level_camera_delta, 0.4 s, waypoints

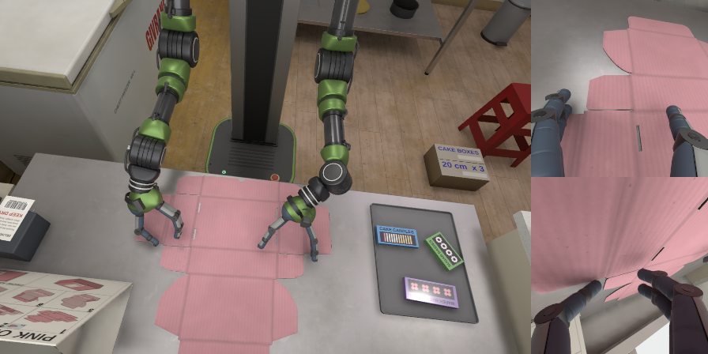R -207 817 292, 44 67 -60, 90 -33 29, 49, tips 0 -34 145, 12 33 147, -12 33 147. L 129 815 264, -17 70 -69, -98 -9 15, 126, tips 0 75 145, 12 -74 147, -12 -74 147. Base. Camera 1624, 7 85 52, 100 -8 0

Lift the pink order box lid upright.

R504503578501503500502t500498501i500499500m500499500 L503501570500503501500m500500500 B500500500
